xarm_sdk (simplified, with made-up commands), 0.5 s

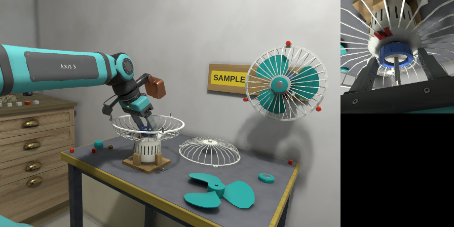R 356 0 979, 50 -14 -85, 21 98 -4, 72. Camera -216 -491 1185, 80 56 -20, 58 -81 6
arm.set_servo_cartesian([355.6, -0.5, 978.9, -177.4, 31.5, 169.0])
arm.set_gripper_position(555)

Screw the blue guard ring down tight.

arm.set_servo_cartesian([356.7, -0.3, 979.9, -178.3, 11.7, 178.9])
